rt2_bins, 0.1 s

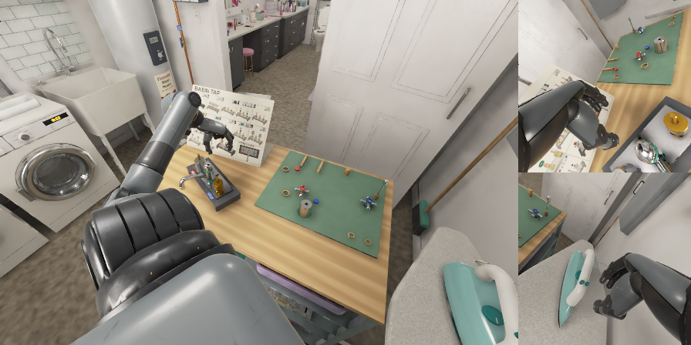R 527 -238 1109, 0 0 -100, 98 18 0, 34, tips 17 21 123, 26 72 125, 6 72 125, -15 72 121. L 347 665 1046, 1 1 -100, -97 23 -1, 57, tips 17 -10 124, 27 -84 125, 6 -84 125, -13 -40 66. Base. Head 54 45. Camera 98 66 1546, 42 57 -71, 81 -59 0

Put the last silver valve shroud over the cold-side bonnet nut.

0 128 128 128 128 128 128 163 128 128 128 128 128 128 128 128 128 128 128 128 141 112 126 128 128 128 102 128 128 128 128 128 128 128 128 128 128 128 128 128 128 128 128 128
